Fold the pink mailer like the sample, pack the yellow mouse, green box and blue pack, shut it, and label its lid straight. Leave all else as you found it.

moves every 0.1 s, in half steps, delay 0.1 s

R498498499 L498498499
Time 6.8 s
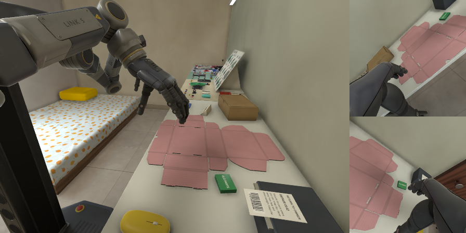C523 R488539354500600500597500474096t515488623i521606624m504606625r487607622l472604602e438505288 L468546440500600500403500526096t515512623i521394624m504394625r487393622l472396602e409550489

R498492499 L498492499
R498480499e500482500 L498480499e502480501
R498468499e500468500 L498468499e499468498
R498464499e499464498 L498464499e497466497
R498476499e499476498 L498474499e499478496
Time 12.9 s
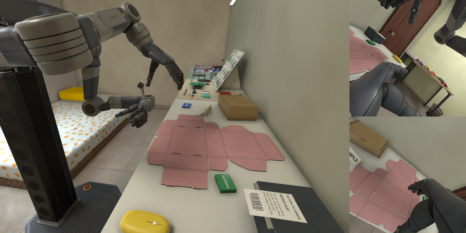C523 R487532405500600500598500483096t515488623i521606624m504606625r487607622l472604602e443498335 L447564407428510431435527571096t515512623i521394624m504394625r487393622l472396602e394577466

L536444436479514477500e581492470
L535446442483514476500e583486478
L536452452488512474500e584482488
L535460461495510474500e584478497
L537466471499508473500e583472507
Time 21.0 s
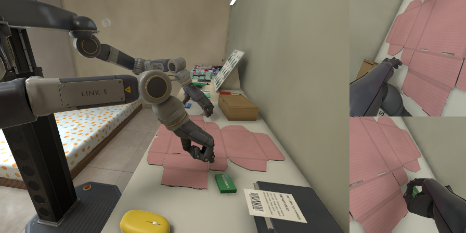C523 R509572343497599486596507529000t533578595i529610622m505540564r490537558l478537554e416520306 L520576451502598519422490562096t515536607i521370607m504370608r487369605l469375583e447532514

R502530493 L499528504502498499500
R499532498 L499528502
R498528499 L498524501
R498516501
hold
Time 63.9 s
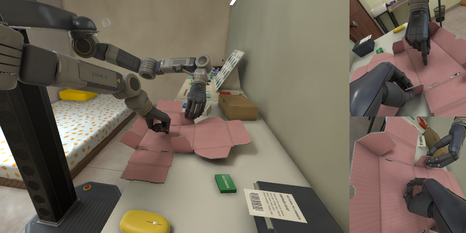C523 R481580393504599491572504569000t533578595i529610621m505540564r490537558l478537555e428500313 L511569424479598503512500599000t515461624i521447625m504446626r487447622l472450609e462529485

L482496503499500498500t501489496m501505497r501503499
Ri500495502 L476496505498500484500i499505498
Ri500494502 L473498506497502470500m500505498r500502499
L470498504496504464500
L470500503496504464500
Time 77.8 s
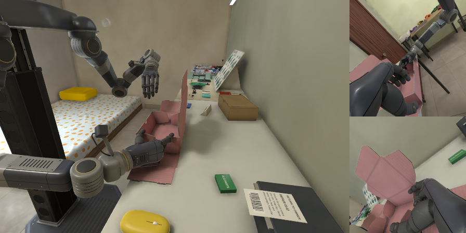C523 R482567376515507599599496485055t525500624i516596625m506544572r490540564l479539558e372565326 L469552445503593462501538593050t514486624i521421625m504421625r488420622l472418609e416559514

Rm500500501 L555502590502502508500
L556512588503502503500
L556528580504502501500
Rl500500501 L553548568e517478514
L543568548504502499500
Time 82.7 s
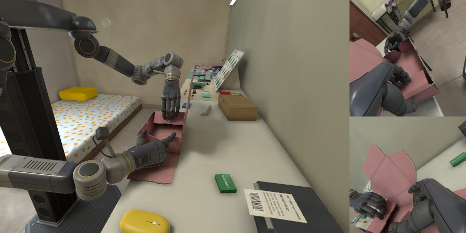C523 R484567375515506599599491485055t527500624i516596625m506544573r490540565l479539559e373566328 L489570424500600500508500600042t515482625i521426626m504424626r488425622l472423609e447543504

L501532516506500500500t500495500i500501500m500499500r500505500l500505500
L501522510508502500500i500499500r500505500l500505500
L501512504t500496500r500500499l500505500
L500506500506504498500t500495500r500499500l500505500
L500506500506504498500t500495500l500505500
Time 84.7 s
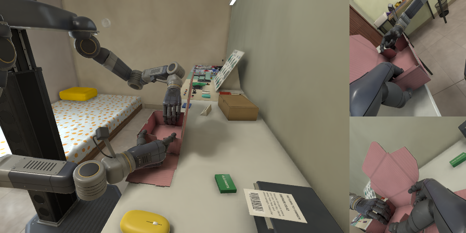C523 R484567375515507599599491485056t527499624i516596625m506544573r490540565l479539559e373566327 L490577427498599486513514598004t515454620i520436625m504434624r487433621l473431609e440550505

L500498506476500503500i500516494m500505498r500503499
L500498506476500503500e480516504
L502498508478500502500m500505498r500504499
L504496505486498502500r500503500
hold
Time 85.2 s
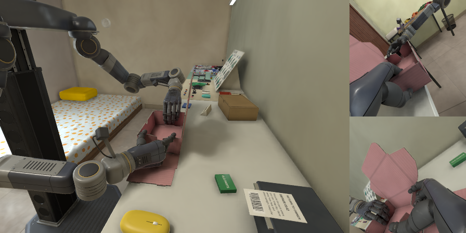C523 R484567375515507599598491485055t527500624i516596625m506544573r490540565l479539559e373566327 L490577427495595470514530594004t516455621i521437625m504436623r487435621l473431609e436554505

hold
L500494500508498498500t501487495i499511497m500503499r501503499l500502500
L499494498520498496500t500492497i499508497m500501499
L501498498526496497500t500497499i500506498m500501499r500502499
L501500496528498496500t500499500i500505498m500501499
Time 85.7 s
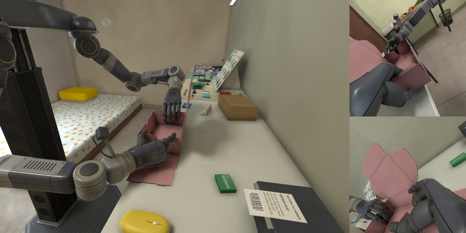C523 R484567375515507599598491485055t527500624i516596625m506544573r490540565l479539559e373566327 L490577427497599483514517598005t516455621i521436625m504435624r488435621l473432609e440550505

L499500496528498496500t500500501i500504499m500501500r500501500
L499500496530498496500i500506498
L499502496530500496500t500499500i500505499m500499500
L499502496528500496500m500501500
L500502500518500497500t500499500
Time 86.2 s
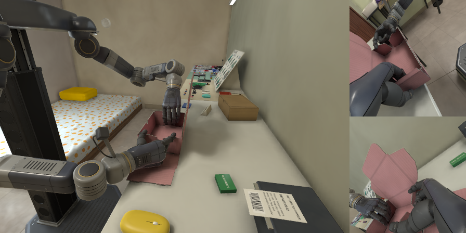C523 R484567375515507599598491485054t527500624i516596625m506544573r490540565l479539559e373566327 L490577427501599511513489599007t516458623i521436625m504434624r488435621l473432609e448543503

Lt500499500m500499501e508488500
Li500504499
hold
Rt488504500i499496500
R499508502t489509500i499492501m500500499r500500499l500500499
Rt489513500i499487501m500500497r500500497l501500497 Lt500500499
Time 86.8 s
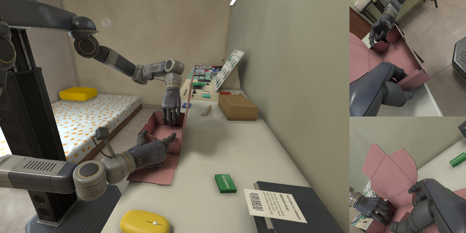C523 R484567375515506599598491485052t527502624i516595625m506544573r490540565l479539559e373566327 L490577427502599513513486598008t516458623i521436625m504434624r488435621l473432609e449541503

Rt489513500i499486501
R499508502t490511500i499487500m500500497r500500497
Rt491504500m500500497r500500497l501501498 L499502502
Rt490500500i499496499m500500497l500500498
R500508500t490498500i499500500m500500497r500500497l500500498
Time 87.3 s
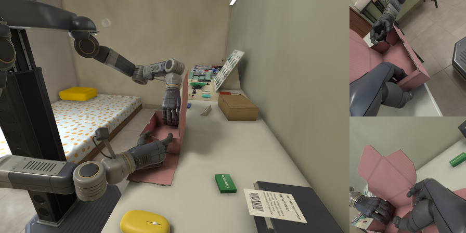C523 R484567375515507599599491485035t525513624i516582626m506544569r490540561l479540555e373566328 L490577427502599514513486598009t516459622i521436625m504434624r488435621l473432609e449541503

Rt490497500i499502500r500501498l500501499 Lt500499500
Rt490497500i499502500m500501500r500501500l500501500
Rt490496500i499502500m500500502r500501502l500500501
Rm500500503r499500503l500499502
R499508502t490496500i499501500m500499503l500499503
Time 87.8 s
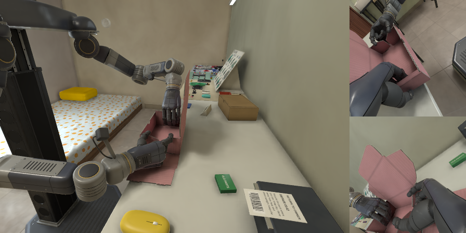C523 R484567375515506599598491485039t525511625i516586626m506544568r490541560l479540555e373566327 L490577427502599513513486598009t516458623i521436625m504434624r488435621l473432609e449541503

Ri499501500m500500503r500500502
Rr500500502
Rm500500502l501500501
Rr500500502
Rt490497500 Li500502500
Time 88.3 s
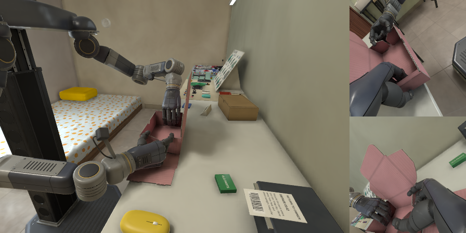C523 R484567375515507599598491485041t525510625i516587626m506543572r490541564l479539558e373566327 L490577427502599513513486598009t516458623i521436625m504434624r488435621l473432609e449541503

Rm500500501l500500501 L499504502t500499500i500501500
L499504504496500501500t500501500i500499500m500499500r500499500l500499500
L501498504488500503500t500503500i500497500m500497500r500497500l500497500
L501488504482500503500t500505500i500496500m500496500r500496500l500495500
L499474498484500502500t500510501i500494500m500493500r500494500l500493500
Rt490497500 L498462494486500502500t500517501i500490500m500491500r500491500l500492500
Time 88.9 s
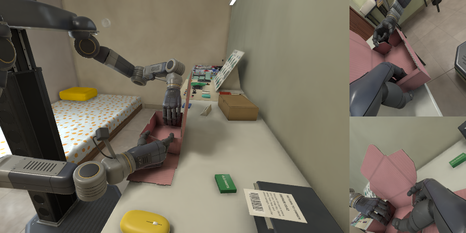C523 R484567375515507599598491485041t525509625i516587626m506543573r490541565l479539558e373566327 L491576427500600505513495599016t515462623i522432625m504430625r488432621l473429609e447543504

L498450494484500501500t500516501i500494500m500495500r500494500l500496500
Ri499500500 L500446506478500502500m500500501
L501448527474498503500t500506500i499501500l499500500
Ri499499500 L507466538478498504500e478508523
Rt491500500i499497500m500500499r500500499 L508502527488498501500e485506513
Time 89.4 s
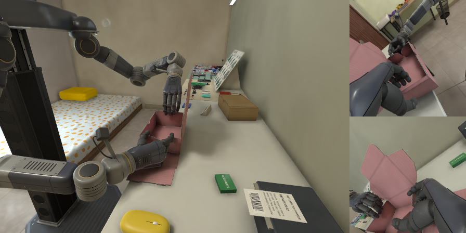C523 R484567375515507599598491485042t525509625i516588626m506543573r490541565l479539558e373566327 L491563429498599486512514598039t515480624i521426625m504426625r488425621l473423609e444544508

Rt491501500i499496500m500500498r500500498l500500498 L508526512
Rm500500497r500500497 L503530503
Rt491499500 L502530501502500501500
Rt491497500i499498500 L502528501
R501500502495498497500i499499500 L503516503
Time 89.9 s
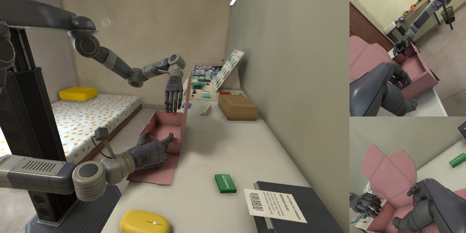C523 R484567375515507599598491485039t525511625i516587626m506543570r490541562l478539557e373566328 L492565431498598480512520597040t515481624i521426625m504425624r488425621l472423609e441546508

R502478499488494495500m500500501r500500501e508484471 L501490504
R497460490481492491500t491496499i499501499m500500502l501500501e510468454 L501470487509500502500i501500500m499501502
R487454468474490489500t494495499i499502499m500500504r500499503l501499502e503460447 L493462448516500499500
R476456445471490487500t498497500i500502500r500499503l500500502e496456449 L485474419522500496500
R468466424469488488500r500500502l500500502e491454453 L483502413524500495500m500500499
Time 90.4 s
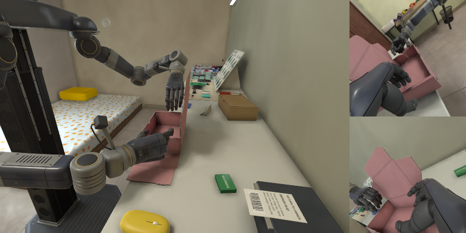C523 R482560370510522597598483494044t515506624i515587625m506543573r490540564l479539558e374558316 L492560425498599488512512599040t515481624i522426625m503426626r488425621l472423609e450540504

R462482417467488487500t500502500i500497500r500500501e485456461 L488530429522500498500i499500500
R451504425465488487500t500506500i500493500m500500499r500501499l500500499e473468472 L493560454518500499500
R442520436466488489500t500503500i500498500m500500501r500500501l500500501e466478483 L495574476512500497500
R436530443468486489500t500502500i500497500m500501500r499500500l501500500e462484490 L496568493
R432534445467486487500t500499500i500502500m500500501r500500501l501500501e461486495 L496554499
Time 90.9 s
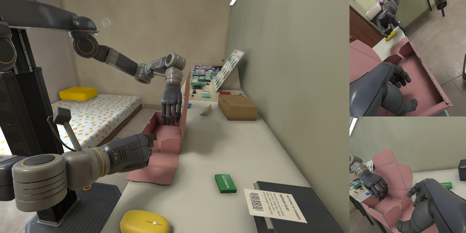C523 R470561350504550586596473511040t515509625i515584625m506543574r490540565l478539559e365550310 L490572411500600505512495599040t515481624i521426625m504426625r488425621l472423609e454540495

R432536445467488487500e458488500 L499542502
R433538447466488489500e461486501 L497528503500500500500
R433538447466486489500e461486501 L487514504
R445532453471488492500 L477514507
R472516475484494496500 L473514508i501498501m501499501
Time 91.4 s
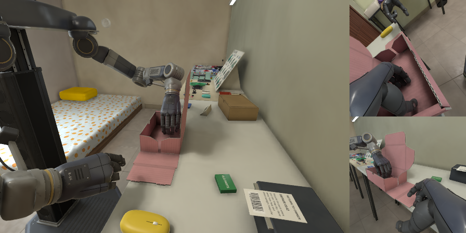C523 R451573334502574567590469531041t515508625i515585625m506543574r490540566l479539560e354547310 L488579411501600504512496599039t515481624i520427624m504426625r488425621l472423609e451543496

R493502496 L475514507
L481514507i502497501
Li502496501
Li502496501m500498501
Li502496502
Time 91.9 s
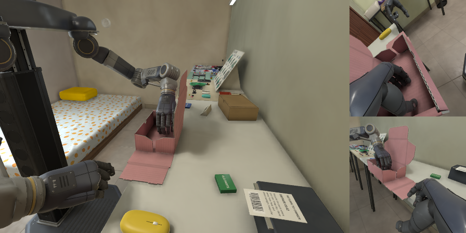C523 R449574332502577564589470534041t515508625i515585625m506543574r490540566l479539560e353546310 L485579412501600503512497599039t515481624i521427625m505426625r488425621l472423609e449545497

hold
Li502495502
L495514504
R501498502
Li501494501
R499498502 Lm499499501
hold
R499502502 Li501493501
R502524506499500498500 Li501493501
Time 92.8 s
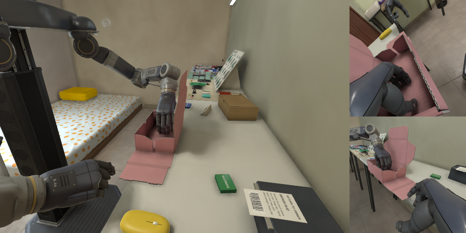C523 R449574332502577564589470534041t515508625i515585625m506543574r490540566l479539560e353546311 L485579412500600503512497599039t515481624i521427626m504426626r488425621l472423609e449545497

R502552508499502498500
R501566510499504498500e500526523 Li501492501
R501568512e500524521
R503544526500502500500e499520519
R507514540e498514515 Lm500499500
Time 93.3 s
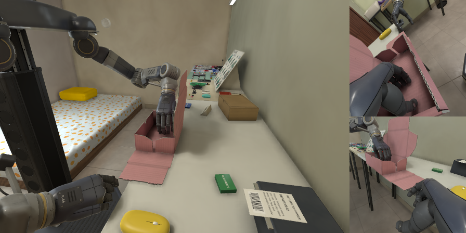C523 R450588335504577564589469532041t515508625i515585625m506543574r490540566l479539560e354553316 L485579412501600503512497599039t515481624i521427626m504425626r488425621l472423609e449545497

R506482536e495500504 Li501491500
R507458525e496490493
R509434524e498482484
R513416530e502476477 Li501491501
R515412544e507476475
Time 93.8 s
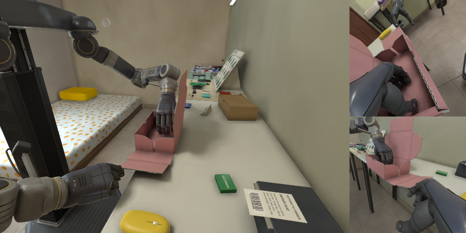C523 R452578343504577564590469532041t515508625i515584625m506543574r490540566l479539560e353550314 L485579412501600503512497599041t515481624i521425625m504425625r488425621l472423609e449545497

R518420555e514478475 Lm500499501
R521432567i500502500e522482477
R521444573e529484477 Li501494501
R520460576
R517476568 Li501495502
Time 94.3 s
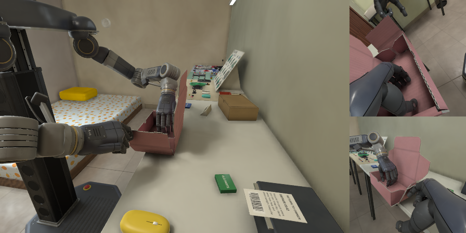C523 R457561357504577564590469532041t515508625i515584626m506543574r490540566l479539560e357545308 L485579412501600503512497599041t515481624i521424625m504425625r488425621l472423609e449545497

R506496513
R490514445i500502500e479502508 Lm500500501
R482530409e468506513
R481540406i501502500e477508513 Li501496501
R486526415i501500500e488500503
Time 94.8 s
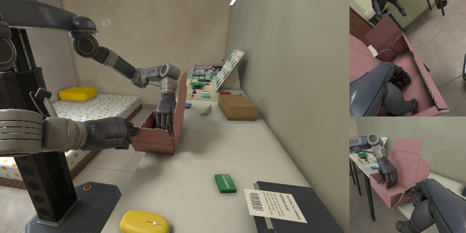C523 R457562352504577564590469532042t515508625i515586626m506543574r490540566l479539560e356546309 L485578412500600503512497599041t515481624i521425626m504426626r488425621l472423609e449545497

R491498424498500499500i500499500e499486490
R505474444489492497500
R522460467477484494500 Li500496500
R532454482471480492500
R533450486471478492500 Lm501499500
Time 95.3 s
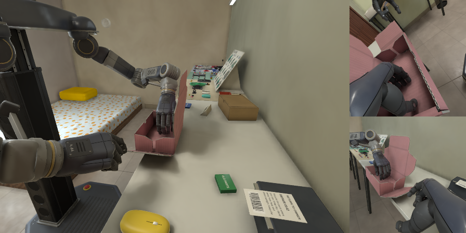C523 R458559335502583556586470542042t515508625i515585626m506543574r490540566l479539560e363538302 L485579412500600503512497599040t515481624i521425626m504426626r488425621l472423609e449545497

R533450486472478489500e557440465
R532452487472478489500
R520466490481486493500
Lm500499500
hold
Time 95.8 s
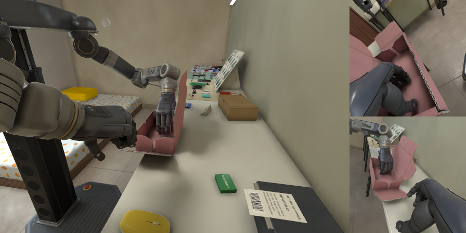C523 R466548331501593536575475562042t515508625i515585626m506543574r490540566l479539560e373526296 L485579412500600503512497599040t515481624i521425625m505426625r488425621l472423609e449545497

R499500502500500500500 Li501497501
Li501497501
Rt500499500i500502500m500500502
Rt500494500i502508500m499502516r500497508l500499503 Li501497501
Rt500490500i504512500m498520539r499505533l501498520
Rt500484499i505517499m498544546r497538553l498517543
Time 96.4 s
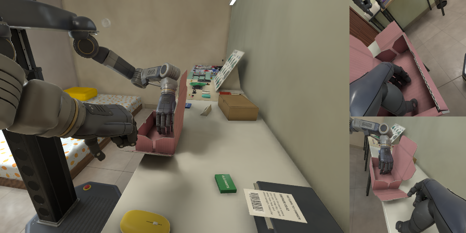C523 R466548331501593536575475562044t515506625i515588626m506543579r490539568l479539560e373526296 L485579411500600503512497599040t515481624i521425625m504425625r488425621l472423609e449545497

Rt500487499i504512499m499554533r499564544l493552543
Rt500491499m500539512r499560521l490563522 Li501497501m499500500
Rt500496499i501502499m500517501r498527504l495543501
Rm500511499r499510498l500518494 Li501498501
Rr499505499l501508496
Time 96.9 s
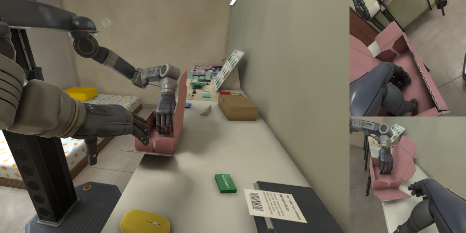C523 R466548331501593536575475562096t515489623i521605624m504599626r488602623l471596607e373526296 L485579411500600503512497599040t515481624i521425625m504425625r488425621l472423609e449545497

Rt500502500i500496501m500498499r499502499l500495502
R500506500499494496500t500510501i500485501m500489499r500491500l500495503
R502512499498486492500t500515501i500484501m500488500r500489500l500493503
R502516501497482490500t500515500i500487500m500487500r500489499l501492503
R502516501497482488500t500513500i500487500m500487500r500489500l501488502
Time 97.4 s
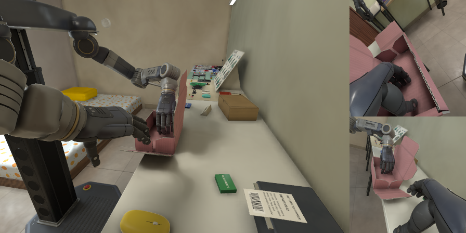C523 R466550331502593536569473567077t515500624i521591625m504594625r487596622l472595607e375528297 L485579411500600503512497599040t515481624i521426626m504425625r488425621l472423609e449545497

R501516502497482488500t500512500i500494500m500488500r500488500
R502516501497482488500t500507500i500494500m500495500r500489500l500494500
R502516499497484488500t500502500i500499500m500501500r500494500
R502516499497484488500t500508500i500494500m500499500r500497500
R502516501497482488500t500500501i500499500m500499500l500499500e515502502
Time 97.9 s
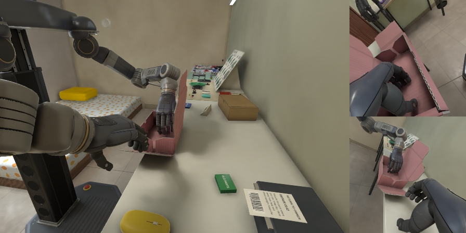C523 R467555330507594534554468578054t515513624i521581625m504583625r487581622l473583609e378532298 L485579411500600503512497599040t515481624i521426626m504425625r488425621l472423609e449545497

R505518503495482491500t500508500i500495500m500496500
R505522503495482491500t500498500i500501500m500498500 Li500498500
R503526503497482490500
R503532503497482490500
R504540507498482492500 Lm501500500
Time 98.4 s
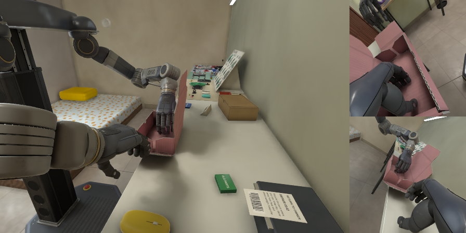C523 R468561330510594532537466587049t515515624i521579625m504579625r488580622l473582609e383534299 L485579411500600503512497599040t515481624i521425625m503425625r488425621l472423609e449545497

R505550509499484496500
R505554511499486498500e524512510
R504538507500492500500
Li501498501m500500501
R499500502
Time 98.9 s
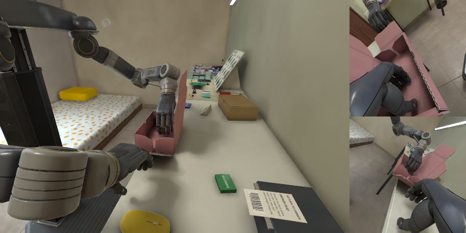C523 R469572332509594533526466590050t515515624i521579625m504579625r488580622l473582609e387537302 L485579411500600503512497599040t515481624i521425625m504426625r488425621l472423609e449545497

hold
hold
R501498525504498499500 Li501498501
R503496555508498498500
R504496574510498497500e501522512
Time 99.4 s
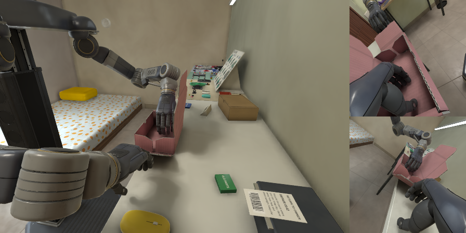C523 R470572336509593535525464590050t515515624i521579625m504579625r488580622l473582609e387539303 L485579411500600503512497599040t515481624i521426625m504426625r488425621l472423609e449545497

R503494576510498497500e503520512
R506480563508498498500e506510507
R507464548 Lm499499500
R510454541498500501500
R510454541
